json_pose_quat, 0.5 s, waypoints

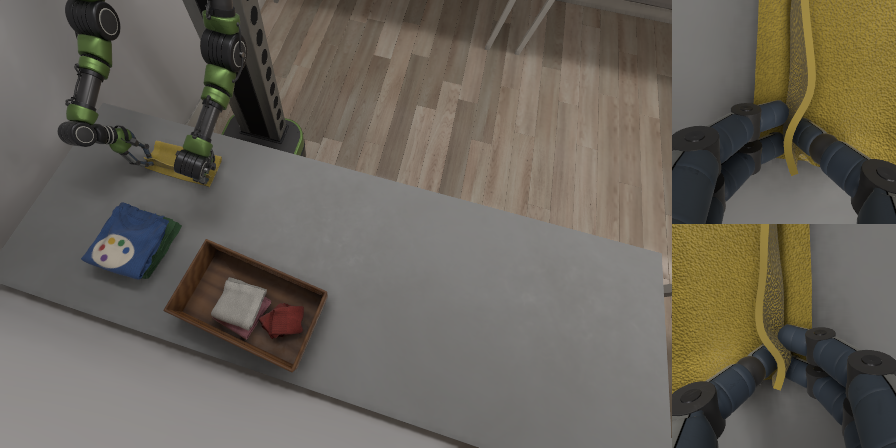R 488 -111 809, 5 34 -94, 100 0 6, 0, tips 0 -8 147, 12 5 147, -12 4 148. L 489 117 809, 5 -34 -94, -100 0 -6, 0, tips 0 12 147, 12 -6 147, -12 -4 147. Base. Camera 887 732 1835, -33 -9 -94, -28 96 1
{"right": {"position": [0.488, -0.111, 0.809], "rotation": [0.101, -0.691, -0.702, -0.141], "gripper": 0.000, "thumb": [0.000, -0.008, 0.147], "index": [0.012, 0.005, 0.147], "middle": [-0.012, 0.004, 0.148]}, "left": {"position": [0.489, 0.117, 0.809], "rotation": [0.102, 0.693, -0.699, 0.142], "gripper": 0.000, "thumb": [0.000, 0.012, 0.147], "index": [0.012, -0.006, 0.147], "middle": [-0.012, -0.004, 0.147]}, "base": [0.000, 0.000, 0.000]}

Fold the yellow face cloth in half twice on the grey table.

{"right": {"position": [0.489, -0.111, 0.810], "rotation": [0.106, -0.691, -0.701, -0.142], "gripper": 0.029, "thumb": [0.000, -0.028, 0.146], "index": [0.012, 0.024, 0.147], "middle": [-0.012, 0.025, 0.147]}, "left": {"position": [0.490, 0.117, 0.810], "gripper": 0.026, "thumb": [0.000, 0.027, 0.146], "index": [0.012, -0.024, 0.147], "middle": [-0.012, -0.026, 0.147]}}
